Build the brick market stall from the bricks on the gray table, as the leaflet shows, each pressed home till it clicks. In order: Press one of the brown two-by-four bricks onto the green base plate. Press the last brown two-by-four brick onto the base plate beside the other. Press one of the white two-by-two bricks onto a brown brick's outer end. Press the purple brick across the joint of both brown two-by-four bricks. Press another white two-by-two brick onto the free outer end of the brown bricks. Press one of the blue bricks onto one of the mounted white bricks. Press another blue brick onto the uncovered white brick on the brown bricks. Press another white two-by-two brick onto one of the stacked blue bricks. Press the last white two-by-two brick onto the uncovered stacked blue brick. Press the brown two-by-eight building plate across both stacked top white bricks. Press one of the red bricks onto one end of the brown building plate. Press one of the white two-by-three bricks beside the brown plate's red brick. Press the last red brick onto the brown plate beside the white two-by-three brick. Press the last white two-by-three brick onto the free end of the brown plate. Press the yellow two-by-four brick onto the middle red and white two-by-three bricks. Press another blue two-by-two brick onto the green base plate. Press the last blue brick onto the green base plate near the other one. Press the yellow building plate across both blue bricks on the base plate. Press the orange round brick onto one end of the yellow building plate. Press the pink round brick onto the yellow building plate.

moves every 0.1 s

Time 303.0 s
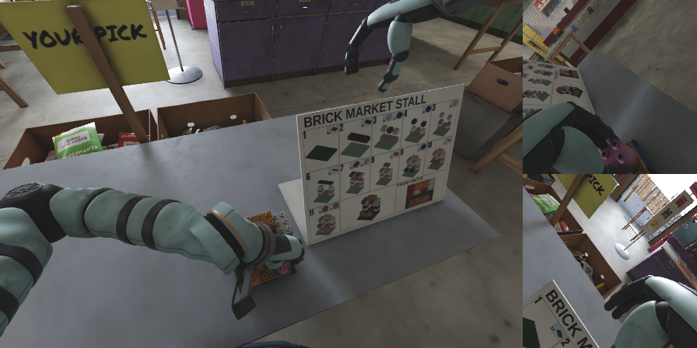C549 R541536335500600500450500587052t513507604i518571605m503571605e606536290 L513609285500600499407500463024t512480604i517443605m503443605e418570289

hold
hold
hold
L499501499t502486497i500509498m501504499
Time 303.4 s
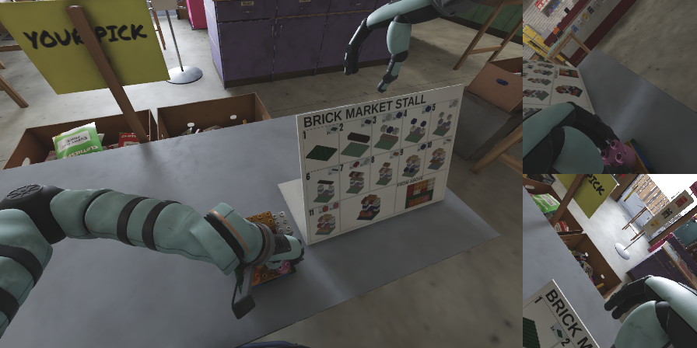C549 R541536335500600500450500587052t513507604i518571605m503571605e606536290 L513609285501600499407500463024t512480604i517443605m503443605e418570289

L499497499t500499500i500500501m500500501
L500497499t500501500i500499500m500499500
Lt500501500i500499500
L499498498t500501499i500498499m500498499
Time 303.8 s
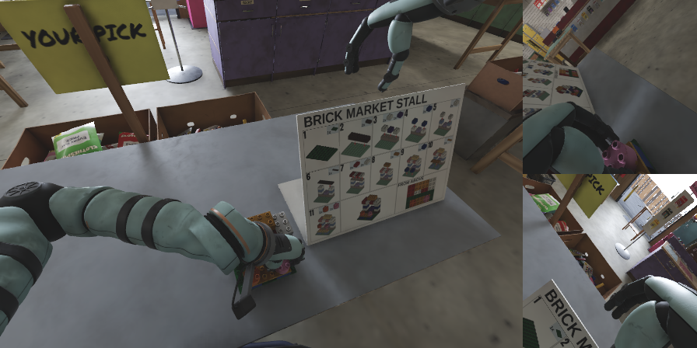C549 R541536334500600500450500587052t513507604i518571605m503571605e606536289 L513608285500600499407500463029t512482605i517441606m503441605e418569288

L499495498t500502500i500498500m500497500
L500483497t500508500i500492500m500491500
L500469497500499500500t500511500i500489500m500488500
L497455500500497500500t501508500m501491500
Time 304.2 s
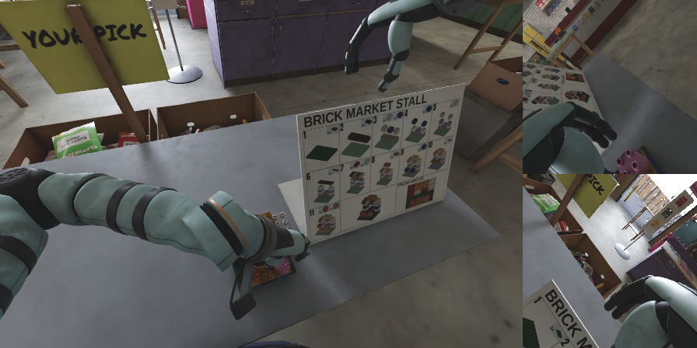C549 R541536334500600500450500587052t513507604i518571605m503571605e606536289 L512599284500600499408500462047t512491605i517432606m502431605e419563290

L493446505500494500500
L487444513500491500500e489455502
L480447522500488501500e482459496
L475453530500486500500
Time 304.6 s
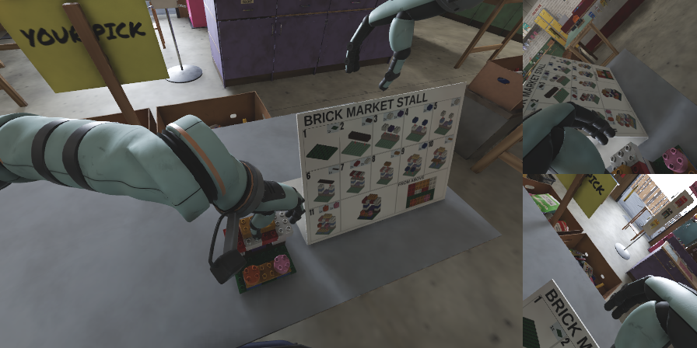C549 R541535334500600500450500587052t513507604i518571605m503571605e606536289 L506575292500600499415500448052t513493605i517429605m503429605e414543291

L471459535500484500500
L467465538500482500500
L465469539500480500500
L463472539500480501500
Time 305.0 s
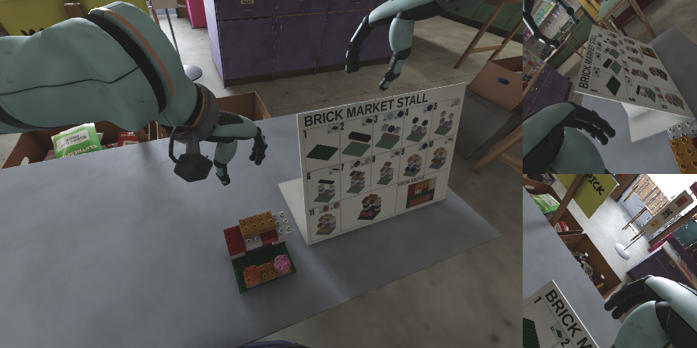C549 R541535334500600500450500587052t513507604i518571605m503571605e606536289 L491560309501600499433500426052t513493605i517429605m503429605e403531284

L460473538501479501500
L456476534501477501500
L452480531501475501500
L449488525501473501500
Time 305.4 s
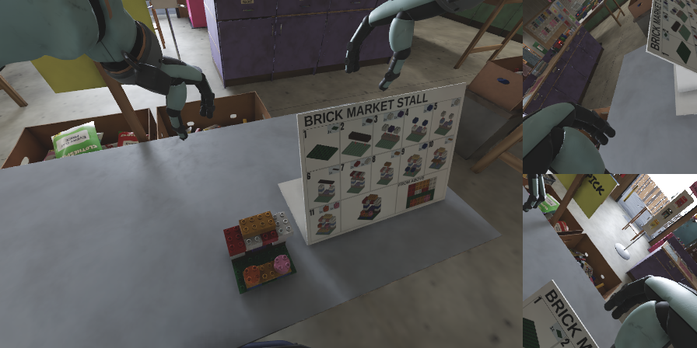C549 R541535334500600500450500587052t513507604i518571605m503571605e606536289 L471550324501600499463500407052t513493605i517429605m503429605e395524276

L447498517500471501500
L448512507500471501500
L452524499501471501500
L460531495501474501500
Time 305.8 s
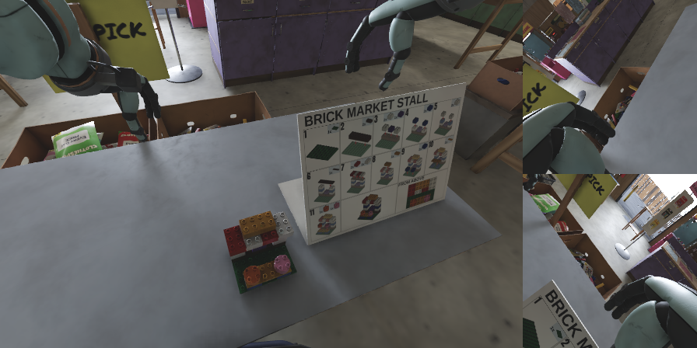C549 R541535334500600500450500587052t513507604i518571605m503571605e607536289 L449557326501600500506500400052t513493605i517429605m503429605e386522266

L471534494500479501500
L484531497500485501500
L494523500500492501500
L499513501
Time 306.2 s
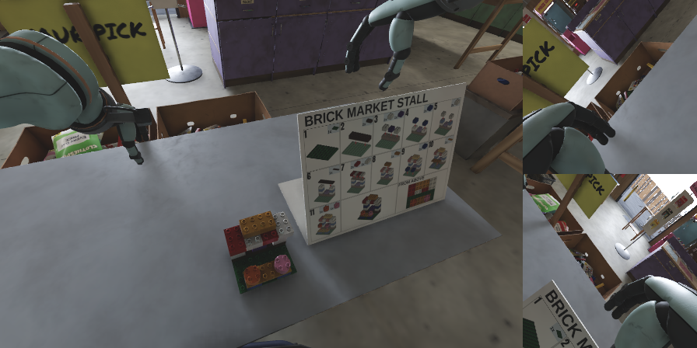C549 R541535334500600500450500587052t513507604i518571605m503571605e606536289 L442570326500600500525500403052t513493605i517429605m503429605e383526264

hold
hold
hold
hold
hold
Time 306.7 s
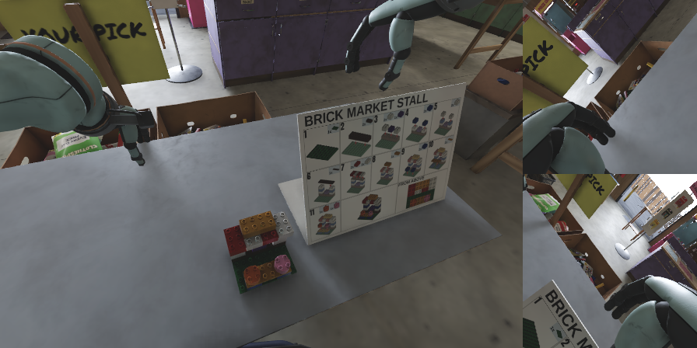C549 R541535334500600500450500587052t513507604i518571605m503571605e606536289 L442570326500600500525500403052t513493605i517429605m503429605e383526264

L501499499500499500500
hold
hold
hold
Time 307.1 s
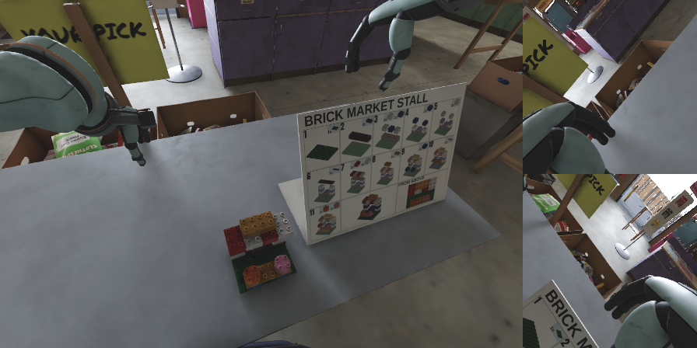C549 R541535334500600500450500587052t513507604i518571605m503571605e606536289 L443570326500600500526500403052t513493605i517429605m503429605e384526265

hold
hold
hold
hold
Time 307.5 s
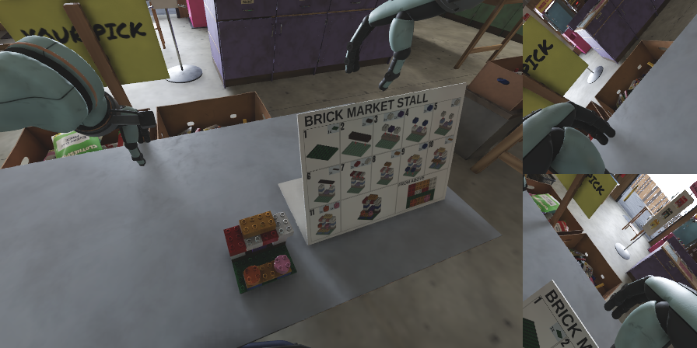C549 R541535334500600500450500587052t513507604i518571605m503571605e606536289 L443570326500600500526500403052t513493605i517429605m503429605e384526265

hold
hold
hold
hold
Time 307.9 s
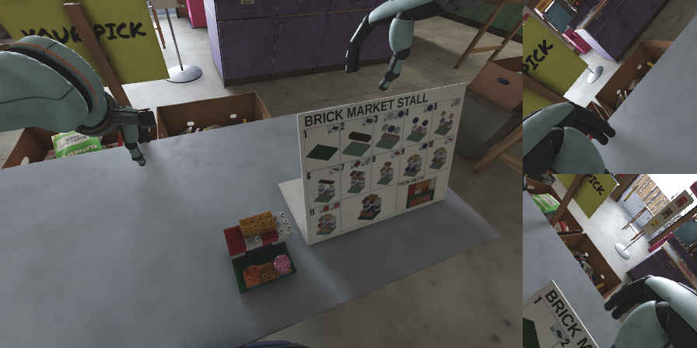C549 R541535334500600500450500587052t513507604i518571605m503571605e606536289 L443570326500600500526500403052t513493605i517429605m503429605e384526265

done
